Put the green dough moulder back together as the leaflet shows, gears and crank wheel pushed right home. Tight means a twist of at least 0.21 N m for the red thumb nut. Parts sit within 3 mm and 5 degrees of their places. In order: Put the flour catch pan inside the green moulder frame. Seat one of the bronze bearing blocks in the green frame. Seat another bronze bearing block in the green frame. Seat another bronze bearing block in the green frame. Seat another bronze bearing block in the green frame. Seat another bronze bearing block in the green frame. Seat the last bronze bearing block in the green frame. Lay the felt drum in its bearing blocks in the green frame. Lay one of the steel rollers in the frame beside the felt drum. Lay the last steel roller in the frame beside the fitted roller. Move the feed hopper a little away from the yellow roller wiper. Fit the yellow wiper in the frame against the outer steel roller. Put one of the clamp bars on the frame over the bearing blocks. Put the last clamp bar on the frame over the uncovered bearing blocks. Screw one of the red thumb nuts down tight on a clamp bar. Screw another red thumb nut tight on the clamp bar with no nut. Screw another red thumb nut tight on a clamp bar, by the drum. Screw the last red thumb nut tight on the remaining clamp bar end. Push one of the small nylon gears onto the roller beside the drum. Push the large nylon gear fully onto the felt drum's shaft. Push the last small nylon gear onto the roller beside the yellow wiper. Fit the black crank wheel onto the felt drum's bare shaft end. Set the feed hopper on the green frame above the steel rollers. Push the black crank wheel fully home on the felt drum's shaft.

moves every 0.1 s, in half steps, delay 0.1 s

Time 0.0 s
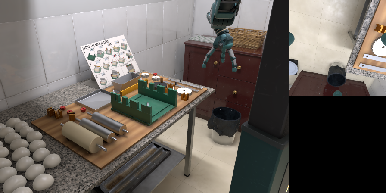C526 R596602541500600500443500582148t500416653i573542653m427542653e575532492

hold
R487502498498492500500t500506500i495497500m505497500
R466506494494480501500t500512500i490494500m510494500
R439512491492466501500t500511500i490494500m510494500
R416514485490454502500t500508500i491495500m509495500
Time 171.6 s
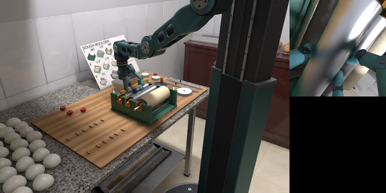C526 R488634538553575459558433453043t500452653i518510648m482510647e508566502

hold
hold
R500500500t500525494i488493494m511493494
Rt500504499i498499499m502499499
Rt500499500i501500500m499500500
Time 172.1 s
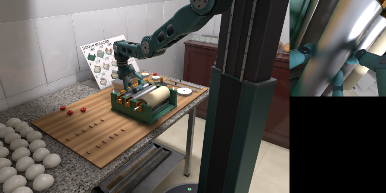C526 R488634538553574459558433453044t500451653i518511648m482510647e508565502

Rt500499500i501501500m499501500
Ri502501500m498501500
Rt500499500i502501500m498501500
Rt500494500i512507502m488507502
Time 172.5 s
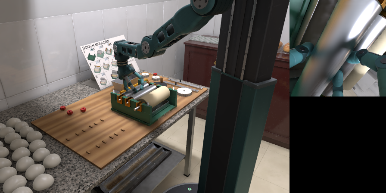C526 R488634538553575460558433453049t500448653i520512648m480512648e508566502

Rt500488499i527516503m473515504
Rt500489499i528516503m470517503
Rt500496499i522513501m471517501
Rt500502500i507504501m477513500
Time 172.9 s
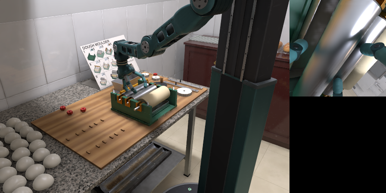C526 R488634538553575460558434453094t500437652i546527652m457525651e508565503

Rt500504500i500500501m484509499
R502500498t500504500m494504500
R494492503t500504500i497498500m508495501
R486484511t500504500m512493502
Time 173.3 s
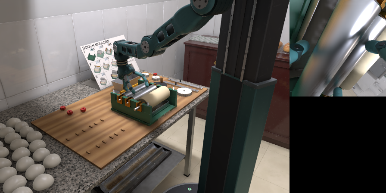C526 R488634538553575460558433453108t500441652i550529653m439535651e508565503

R479474516m511494501
R477470519
R481472516e468416535
R487478509e471416532
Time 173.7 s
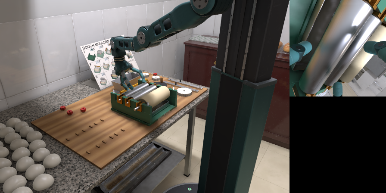C526 R483628542553574459558433453095t500444652i548528652m451528652e502551508

R494488503500500500500e487452517
hold
hold
hold
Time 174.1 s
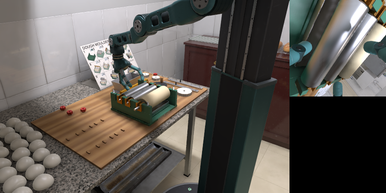C526 R483627542553574459558433453095t500444652i548528652m451528652e500545510

hold
R482498491500496502500t500498500i502501500m498501500e496518489
R461494479499492504500t500492500i507504500m494504500e493530475
R442492462500488508500t500487500i512507500m489506500e483542463
R428490453500486510500t500483500i514508500m486508500e480536457
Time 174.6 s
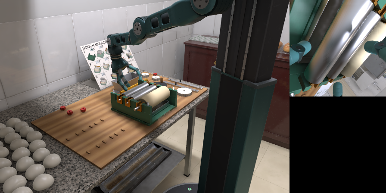C526 R479626540553575461560434455100t500441652i550529652m449529652e499548508

R424488441500482512500t500482500i515509500m485509500e475536452
R425488435500480512500t500488501i513507500m487508500e474534450
R429490428500480512500t500493500
R434492421498480513500t500496500
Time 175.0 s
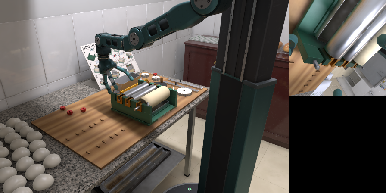C526 R463624529551580468571440463143t500420653i569540653m431540652e495556498

R439494416498478513500
R443494415501478514500t500499500
R447492412501480514500t500501500
R451492412501480516500
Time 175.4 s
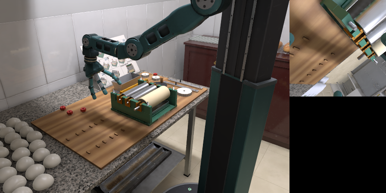C526 R448622510547585477583449477148t500416653i572542652m428542652e492566483

R453492411501478518500
R454492407502478520500
R456490407504480520500
R458490406504480520500
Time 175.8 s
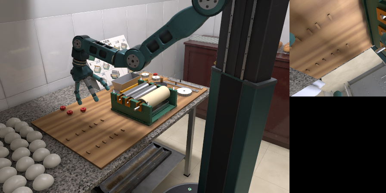C526 R437621491538592486591461490148t500417653i572542652m428542652e492573471

R460490408502478522500
R462490407503478524500
R464490405503478526500
R466488405505480526500
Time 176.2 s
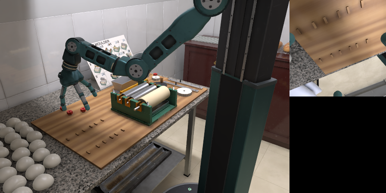C526 R428619471523597494597477504148t500417653i572542652m428542652e494578460

R468488408505480526500
R471488414503482526500
R476490429502484522500
R484492448501488516500
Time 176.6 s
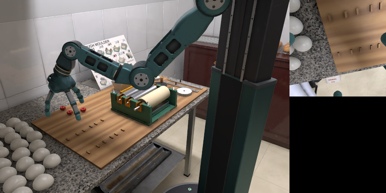C526 R422616454507600499598493516148t500417653i572542652m428542652e497581453

R491496473
R497500493500498502500
hold
hold
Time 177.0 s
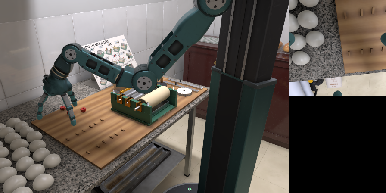C526 R419616447500600500598500522148t500417653i572542652m428542652e498582449

hold
B493500496
B481500489
B467501480
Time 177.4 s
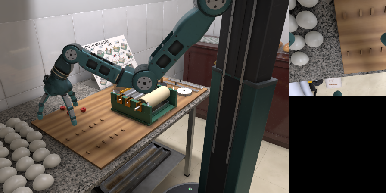C526 R420616448501600501598499521148t500417653i572542652m428542652e498582450

B455501472
B446502467
B440502464
B436502462
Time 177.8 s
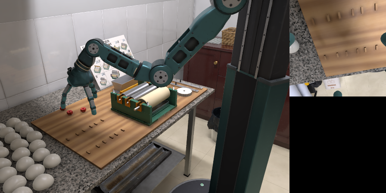C526 R442616473500600500599500512148t500417653i572542652m428542652e520582467

R500500500 B437502464
B440502465
B447502469
B457501475
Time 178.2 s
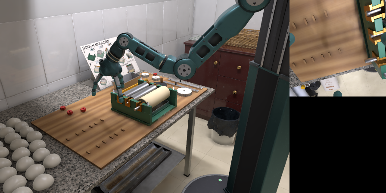C526 R468615497500600500600500501148t500417653i572542652m428542652e544582483

R495502497500500500500 B469501483
R493504493 B483501491
B494500493
B500500483
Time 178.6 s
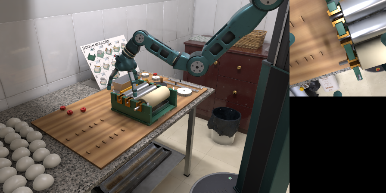C526 R477615505500600500600500497148t500417653i572542652m428542652e553582488

B501500466
R501500504 B500500454
B500500455
B500500469
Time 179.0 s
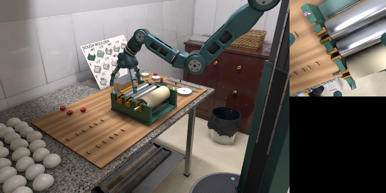C526 R479616519500600500599500488148t500417653i572542652m428542652e554582494

hold
R497500494
hold
hold
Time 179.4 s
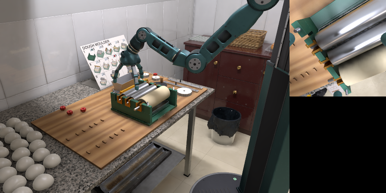C526 R481616524500600500599500484148t500417653i572542652m428542652e555582497

hold
hold
hold
hold
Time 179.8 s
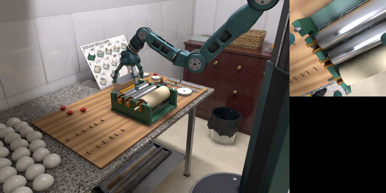C526 R481615524500600500599500484148t500417653i572542652m428542652e555582497

B501500498
B504500491
B509500479
B516500467
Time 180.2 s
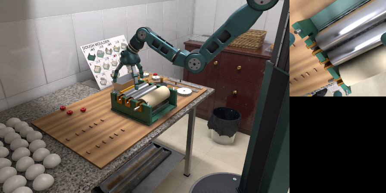C526 R481615526500600500598500482148t500417653i572542652m428542652e555582498

R496502503 B521499455
B526499445
R499502504 B530498437
B533498430
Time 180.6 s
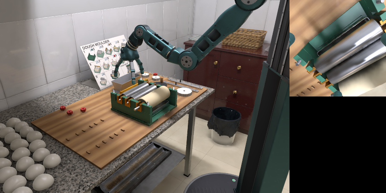C526 R479615549500600500594500467148t500417653i572542652m428542652e547582509

B535498425
B537497423
B537497421
B537497422
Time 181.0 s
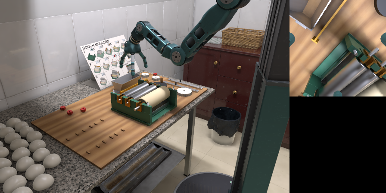C526 R484615581500600500584500446148t500417653i572542652m428542652e541582526

B535497426
B533498430
B530498437
B527498446
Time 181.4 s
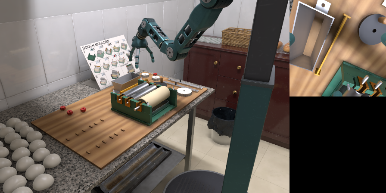C526 R493616605500600500572500431148t500417653i572542652m428542652e539582539

B522499455
R500498498 B516499467
B511499477
R501498496 B505499489
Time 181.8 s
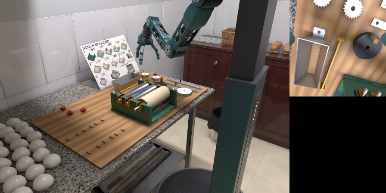C526 R501616621500600500563500422148t500417653i572542652m428542652e538582551

R499498496
hold
hold
hold
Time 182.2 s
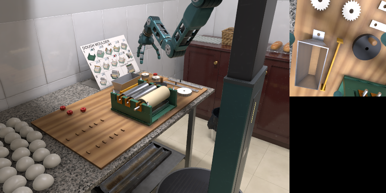C526 R501615620500600500563500422148t500417653i572542652m428542652e538582551

hold
R504500479498498498500 B500500500
R508500454495494497500
R507504429493490497500
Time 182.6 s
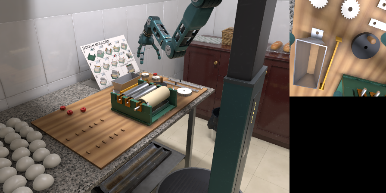C526 R502615618501600499563499423148t500417653i572542652m428542652e538583550

R500510416493486495500
R482522424493484497500
R457534445496484499500
R434544472498486500500
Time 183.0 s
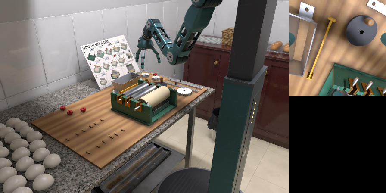C526 R498620601503600495572494431148t500417653i572542652m428542652e539589540

R417550493500486502500
R409552505505488503500
R412548511507490505500
R429538509507492507500
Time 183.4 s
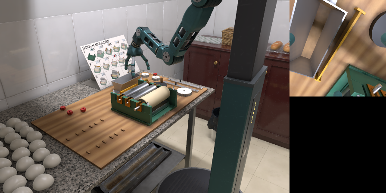C526 R480630601503600497578496438148t500417653i572542652m428542652e532586540

R449528508505492505500
R472516505
hold
hold
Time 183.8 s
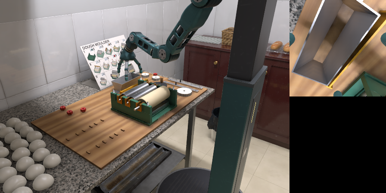C526 R473634602501600499580499440148t500417653i572542652m428542652e529584541

hold
R500508502
R500518502500500502500
R503528504
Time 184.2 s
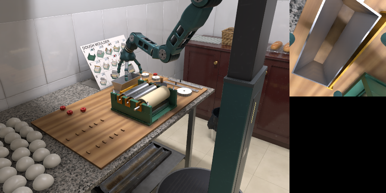C526 R473636602500600500580499440148t500417653i572542652m428542652e529585541

R503532504502502502500
R500532502
R500530498500500500500
R500522498
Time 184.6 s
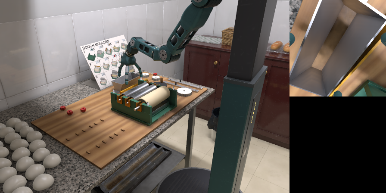C526 R473643602500600500580500440148t500417653i572542652m428542652e530585541

R500514500
R500508502
hold
hold
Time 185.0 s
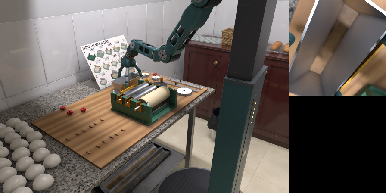C526 R473645603500600500580500440148t500417653i572542652m428542652e529585541

hold
Rt500505500i495497500m505497500
Rt500511500i490494500m510494500
Rt500511500i490494500m510494500
Rt500509500i491495500m510495500
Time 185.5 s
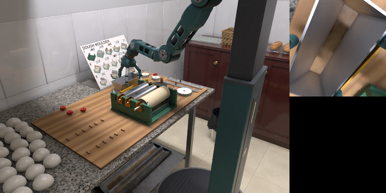C526 R473645603500600500580500440132t500425653i564537653m436537653e530585541

Rt500506500i490494500m510494500
Rt500505500i490494500m510494500
Rt500492500i490494500m510494500
Rt500500501i496498500m504498500
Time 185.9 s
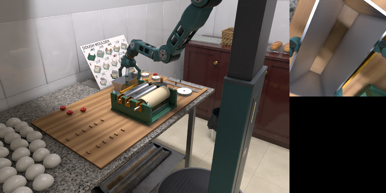C526 R473645603500600500580500440113t500430653i554531653m446531652e530585541

Rt500513501i487492500m514492500
Rt500525501i477487498m523487498
R500494500t500527500i473485496m527485496
R500480498t500526501
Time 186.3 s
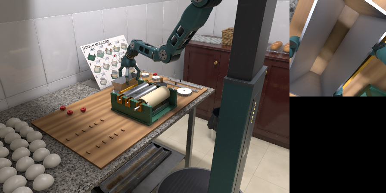C526 R474645603500600500580500440097t500427652i543525652m458524652e530585541

R504468499i481489497
R511462502m517490497
R510466512t500526502i486492498m514492498
R503478524t500523502i489493499m511494499
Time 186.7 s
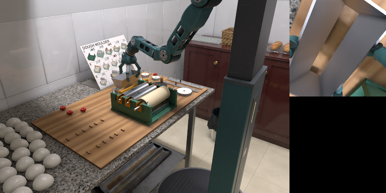C526 R475639603500600500580500440095t500426652i541524652m459524652e530586540

R490492532t500521502i491495499m509495499
R480504534m508495499
R481506526t500520502i492495499
Rm508496499
